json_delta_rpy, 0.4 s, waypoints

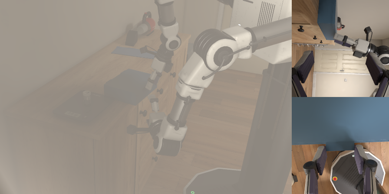R 394 -256 66, 19 -24 -95, -79 -62 0, 50. L 503 -44 79, -21 -98 0, 0 0 100, 89. Camera 956 846 647, -39 -80 -46, -91 41 5

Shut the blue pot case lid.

{"right": {"position": {"x": 35.0, "y": -108.6, "z": 0.0}, "rotation": {"roll": 0.2, "pitch": 0.0, "yaw": -2.7}, "grip": 0.48}, "left": {"position": {"x": -0.1, "y": -0.4, "z": 0.0}}}
